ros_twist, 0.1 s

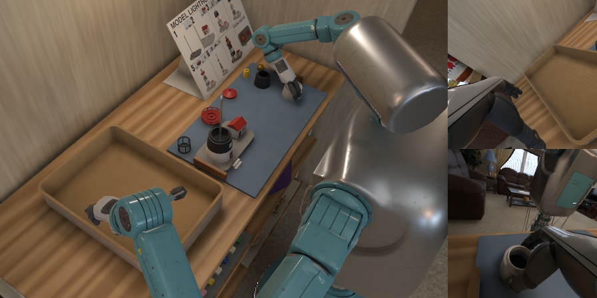R 416 -424 38, -27 -33 -90, -77 64 0, 64, tips 15 5 124, 21 83 125, 4 85 125. L 443 422 247, 0 0 -100, -100 0 0, 96, tips 15 12 123, 21 -106 124, 4 -106 125. Base. Camera 85 647 975, 32 -56 -77, -84 -53 4

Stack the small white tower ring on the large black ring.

right_twist: {linear: {x: 0.000, y: 0.000, z: 0.000}, angular: {x: 0.00, y: 0.00, z: 0.00}}
right_gripper: {position: 0.046}
right_thumb: {thumb_x: 0.000, thumb_y: 0.000, thumb_z: 0.000}
right_index: {index_x: 0.001, index_y: -0.013, index_z: 0.000}
right_middle: {middle_x: 0.000, middle_y: -0.009, middle_z: -0.002}
left_twist: {linear: {x: 0.000, y: 0.000, z: 0.000}, angular: {x: 0.00, y: 0.00, z: 0.00}}
left_gripper: {position: 0.096}
left_thumb: {thumb_x: 0.000, thumb_y: 0.000, thumb_z: 0.000}
left_index: {index_x: 0.000, index_y: 0.000, index_z: 0.000}
left_middle: {middle_x: 0.000, middle_y: 0.000, middle_z: 0.000}
cmd_vel: {linear: {x: 0.000, y: 0.000}, angular: {z: 0.00}}
